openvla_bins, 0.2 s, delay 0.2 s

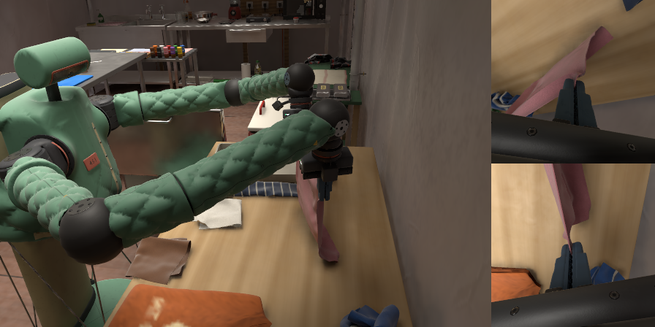R 187 75 953, 8 79 60, 99 -12 3, 2. L 172 -45 1197, 7 99 16, 79 -15 60, 2. Base. Camera 746, -4 -89 -46

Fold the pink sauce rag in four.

128 128 128 128 128 128 11 128 128 128 128 128 128 1 128 128 128
